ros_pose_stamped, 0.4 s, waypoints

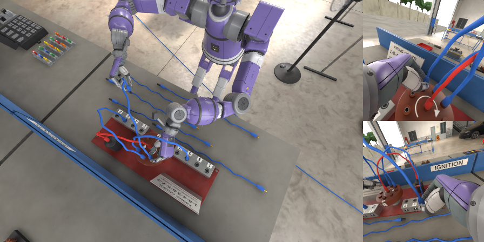R 526 -230 200, 22 68 -71, 95 -31 0, 3, tips 14 34 123, 16 59 125, 7 45 63, -10 43 56. L 733 54 161, 55 -45 -70, -64 -77 -2, 3, tips 16 -35 125, 17 -60 126, 7 -45 63, -11 -43 56. Base. Camera 775 239 871, -32 -21 -92, -52 85 -1
right_pose: {position: {x: 0.5261, y: -0.2300, z: 0.1998}, orientation: {x: -0.747, y: -0.543, z: -0.310, w: 0.227}}
right_gripper: {position: 0.0028}
right_thumb: {thumb_x: 0.0144, thumb_y: 0.0339, thumb_z: 0.1234}
right_index: {index_x: 0.0160, index_y: 0.0589, index_z: 0.1249}
right_middle: {middle_x: 0.0066, middle_y: 0.0446, middle_z: 0.0628}
right_ring: {ring_x: -0.0099, ring_y: 0.0431, ring_z: 0.0560}
left_pose: {position: {x: 0.7331, y: 0.0538, z: 0.1610}, orientation: {x: 0.867, y: -0.318, z: 0.364, w: 0.124}}
left_gripper: {position: 0.0028}
left_thumb: {thumb_x: 0.0159, thumb_y: -0.0347, thumb_z: 0.1245}
left_index: {index_x: 0.0172, index_y: -0.0596, index_z: 0.1256}
left_middle: {middle_x: 0.0067, middle_y: -0.0454, middle_z: 0.0628}
left_ring: {ring_x: -0.0107, ring_y: -0.0431, ring_z: 0.0558}
base: {forward: 0.0000, left: 0.0000, turn_left: 0.000}

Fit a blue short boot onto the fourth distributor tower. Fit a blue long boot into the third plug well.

right_pose: {position: {x: 0.5261, y: -0.2300, z: 0.1999}, orientation: {x: -0.747, y: -0.543, z: -0.309, w: 0.227}}
right_gripper: {position: 0.0000}
right_thumb: {thumb_x: 0.0166, thumb_y: 0.0558, thumb_z: 0.1146}
right_index: {index_x: 0.0197, index_y: 0.0376, index_z: 0.1159}
right_middle: {middle_x: 0.0066, middle_y: 0.0446, middle_z: 0.0627}
left_pose: {position: {x: 0.7340, y: 0.0533, z: 0.1482}, orientation: {x: 0.868, y: -0.316, z: 0.359, w: 0.128}}
left_gripper: {position: 0.0000}
left_thumb: {thumb_x: 0.0190, thumb_y: -0.0604, thumb_z: 0.1145}
left_index: {index_x: 0.0197, index_y: -0.0346, index_z: 0.1144}
left_middle: {middle_x: 0.0067, middle_y: -0.0454, middle_z: 0.0627}
left_ring: {ring_x: -0.0108, ring_y: -0.0432, ring_z: 0.0558}
base: {forward: -0.0001, left: 0.0000, turn_left: 0.000}
